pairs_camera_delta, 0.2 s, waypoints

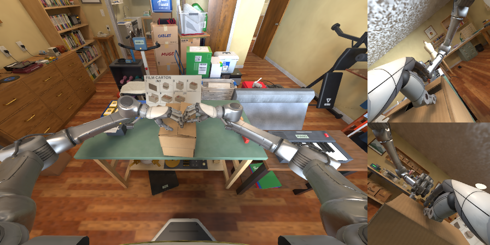R 20 -13 636, -77 43 47, -64 -55 -53, 2, tips 18 45 133, 25 64 135, 6 64 135, -11 64 131. L -40 22 594, 57 59 57, -82 38 43, 46, tips 14 -22 134, 25 -84 135, 7 -84 135, -12 -84 131. Base. Head 0 46. Camera 1468, 0 -70 -72

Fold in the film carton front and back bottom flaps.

R: position x=+2 y=-17 z=+20 rotation rx=+0.2 ry=+0.4 rz=+0.1 grip=+15 thumb thumb_x=-3 thumb_y=-16 thumb_z=+3 index index_x=+0 index_y=+1 index_z=+0 middle middle_x=+0 middle_y=+0 middle_z=+0 ring ring_x=+0 ring_y=+0 ring_z=+0 | L: position x=+4 y=+4 z=+5 rotation rx=+0.5 ry=-7.4 rz=+7.2 grip=+4 thumb thumb_x=-1 thumb_y=+4 thumb_z=+0 index index_x=+0 index_y=+0 index_z=+0 middle middle_x=+0 middle_y=+1 middle_z=+0 | base forward=+0 left=+0 turn_left=+0.0
